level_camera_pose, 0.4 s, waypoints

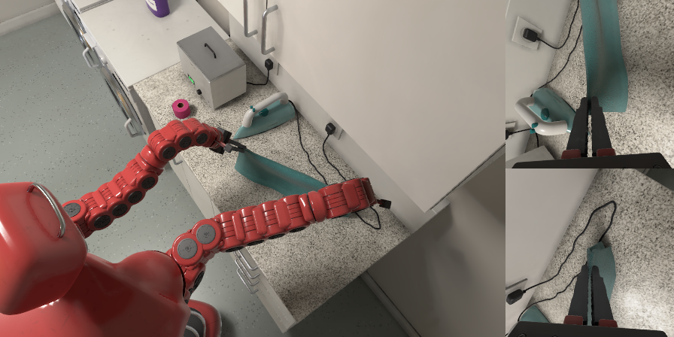R 342 1132 495, 17 92 34, -40 38 -83, 4. L -34 1136 693, 60 77 21, -38 51 -77, 4. Camera 1290, 0 88 47, 100 0 0
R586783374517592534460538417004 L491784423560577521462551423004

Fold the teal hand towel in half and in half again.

R583784373518591536461541417000 L489785420560576524463553424000
